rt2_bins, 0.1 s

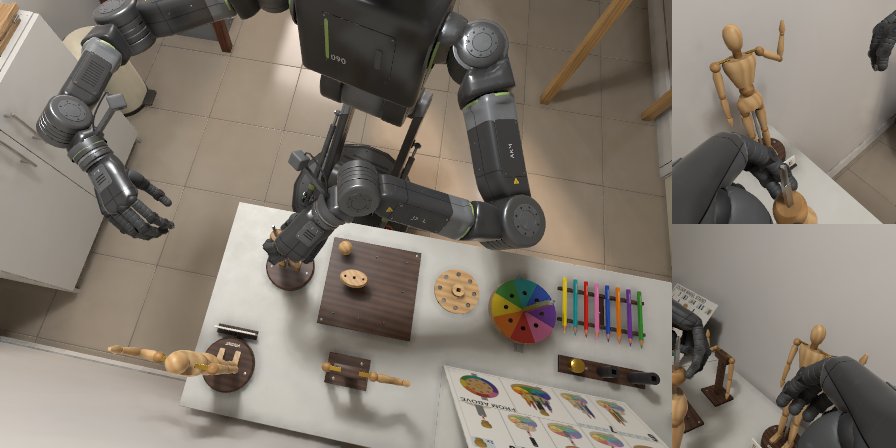R 536 -184 313, -6 57 -82, 68 62 38, 50, tips 15 14 125, 21 79 126, 4 80 125, -12 80 122, -27 82 109. L 473 17 262, -5 -49 -87, -99 11 0, 27, tips 15 -26 124, 24 -67 126, 6 -69 125, -10 -41 59, -22 -40 54. Base. Camera 645 222 1033, -30 -14 -94, -43 90 0

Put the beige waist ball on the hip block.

0 128 128 128 128 128 128 122 128 128 128 128 128 128 128 128 128 128 128 128 128 128 128 128 128 124 128 128 128 221 128 128 128 128 128 128 128 128 128 128 128 128 128 128 128 128 128 128
